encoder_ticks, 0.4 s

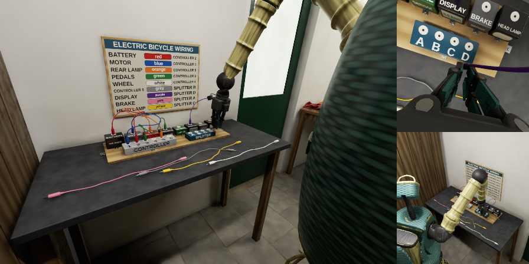R joints 144 24 -6 120 -62 -17 58, 643 -411 99, 18 -7 -98, -34 -94 1, 11. Torso joints 658. Base. Camera 194 378 408, 54 -75 -37, -80 -59 3
3690,2316,1975,3418,1344,1850,2707,11,658,0,0,2048

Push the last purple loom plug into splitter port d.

3644,2180,1881,3409,1284,2057,2852,0,657,0,0,2048
